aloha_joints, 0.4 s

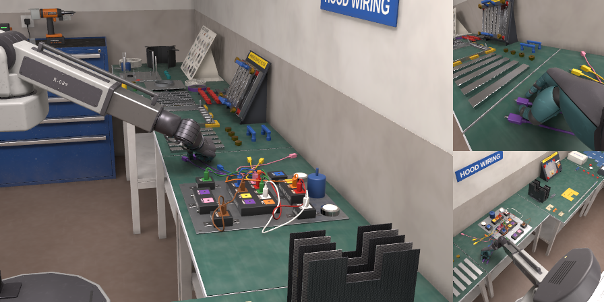R joints 14 66 129 58 -67 -48, 635 38 13, -26 60 -76, 92 40 0, 6, tips 16 30 121, 15 67 123, 6 36 87, -8 31 79, -18 32 71. Torso joints 698. Base. Camera 452 -1829 678, 14 93 -33, 99 -15 0
[0.247, 1.160, 0.129, 1.006, -1.178, -0.834, 0.07, 0.016, 0.030, 0.121, 0.015, 0.067, 0.123, 0.006, 0.036, 0.087, -0.008, 0.031, 0.079, -0.018, 0.032, 0.071, 0.698, 0.000, 0.000, 0.000]

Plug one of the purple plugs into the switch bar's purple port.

[0.247, 1.159, 0.128, 1.006, -1.177, -0.835, 0.00, 0.015, 0.037, 0.122, 0.016, 0.061, 0.123, 0.006, 0.036, 0.087, -0.009, 0.031, 0.078, -0.017, 0.032, 0.071, 0.698, 0.000, 0.000, 0.000]
